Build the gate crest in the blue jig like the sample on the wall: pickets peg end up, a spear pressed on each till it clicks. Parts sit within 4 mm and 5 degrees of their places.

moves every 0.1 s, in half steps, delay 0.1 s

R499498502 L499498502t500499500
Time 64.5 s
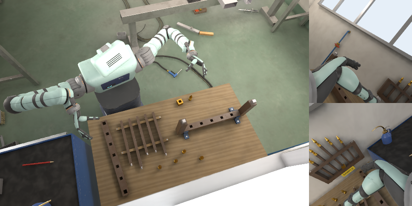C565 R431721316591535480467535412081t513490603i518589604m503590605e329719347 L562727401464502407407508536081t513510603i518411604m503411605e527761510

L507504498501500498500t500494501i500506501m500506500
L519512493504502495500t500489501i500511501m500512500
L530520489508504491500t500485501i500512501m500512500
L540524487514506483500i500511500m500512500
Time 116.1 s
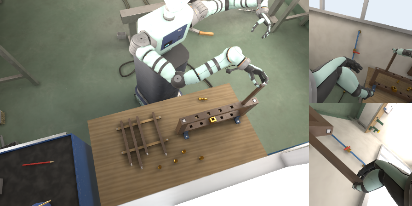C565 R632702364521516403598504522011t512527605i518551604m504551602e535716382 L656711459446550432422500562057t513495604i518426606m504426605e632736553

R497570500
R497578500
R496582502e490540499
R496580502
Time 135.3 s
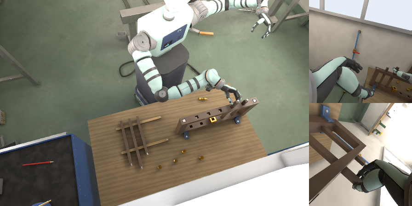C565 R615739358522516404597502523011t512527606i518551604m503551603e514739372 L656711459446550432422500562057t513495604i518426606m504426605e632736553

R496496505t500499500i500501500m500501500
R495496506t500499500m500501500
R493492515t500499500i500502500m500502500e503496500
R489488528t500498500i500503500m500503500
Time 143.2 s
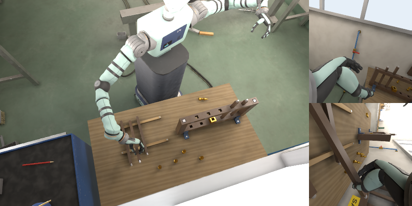C565 R480772298520571432596501528011t512527605i518552604m503551602e427743387 L656711458446550432422500562057t513495604i518426606m504426605e632736553

R486422546
R484426552
R487428549500498500500
R506422524492488501500
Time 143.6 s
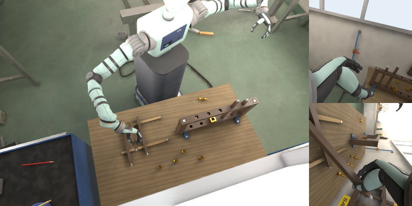C565 R477756309520571432596501529011t512527605i518552604m503551602e418734394 L656711459446550432422500562057t513495604i518426606m504426605e632736553

R530416496482478503500
R545416478478472505500
R553420472478470505500
R559424471476472503500
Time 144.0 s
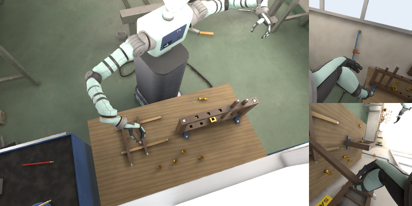C565 R485738307530562428589508544011t512527605i518552604m503551602e419727390 L656711458446550432422500562057t513495604i518426606m504426605e632736553

R566426475473474503500
R574428479473478503500
R581432485476482503500
R589442495479490500500
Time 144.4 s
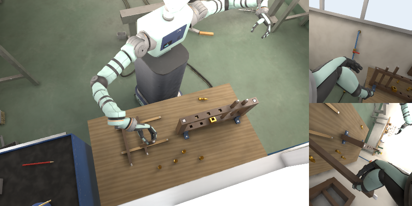C565 R500723301542550424580521557011t512527605i518552604m503551602e429721378 L656711458446550432422500562057t513495604i518426606m504426605e632736553

R595450503481496497500
R599456514484502497500
R598462524485506495500e539490476
R599464532487510494500
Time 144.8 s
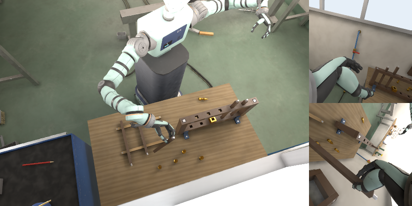C565 R522712301543539419579528555011t512527605i518552604m503551602e440719370 L656711458446550432422500562057t513495604i518426606m504426605e632736553

R599466538488512492500
R599468541489512491500
R598468545491512489500
R597464547489510488500
